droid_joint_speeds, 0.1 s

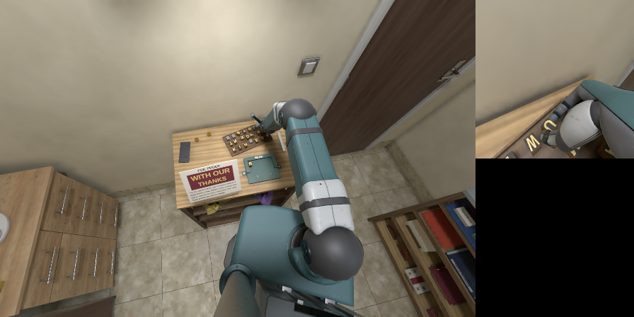R joints -19 81 73 -10 59, 677 253 26, 5 56 -83, 87 -42 -24, 7, tips 15 31 124, 16 62 126, 6 44 74. Torso joints 879. Base. Head 14 63. Camera 1 188 950, 44 11 -89, 24 -97 0

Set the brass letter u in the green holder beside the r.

[0.00, -0.03, 0.03, 0.00, 0.00, 1.00, 0.000, 0.038, -0.009, 0.009, -0.048, -0.015, -0.003, -0.001, -0.034, 0.000, 0.000, 0.000, 0.00, 0.00, 0.00]
